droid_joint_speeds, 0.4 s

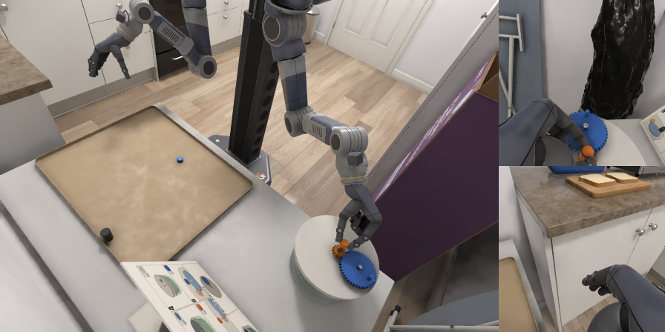R joints -65 18 70 129 -17 -90 41, 449 -198 159, 33 38 -86, 67 -74 -7, 96, tips 15 -12 123, 21 106 124, 4 106 125, -13 107 122, -28 104 102. L joints 85 34 -27 88 14 -64 63, 371 706 167, 69 12 -72, 19 -98 2, 6, tips 15 -31 124, 16 -59 126, 7 -44 65, -10 -42 57, -22 -42 52. Torso joints 507. Base. Camera 786 674 726, -55 -37 -75, -68 72 14

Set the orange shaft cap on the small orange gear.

[0.00, 0.00, 0.00, 0.00, 0.00, 0.00, 0.00, 0.00, 0.000, 0.000, 0.000, 0.000, 0.000, 0.000, 0.000, 0.000, 0.000, 0.000, 0.000, 0.000, 0.000, 0.000, 0.000, -0.03, -0.02, 0.00, -0.07, -0.02, 0.08, 0.02, 1.00, 0.000, 0.000, 0.000, 0.000, 0.000, 0.000, 0.000, 0.000, 0.000, 0.000, 0.000, 0.000, 0.000, 0.000, 0.000, 0.000, 0.000, 0.000, 0.000]
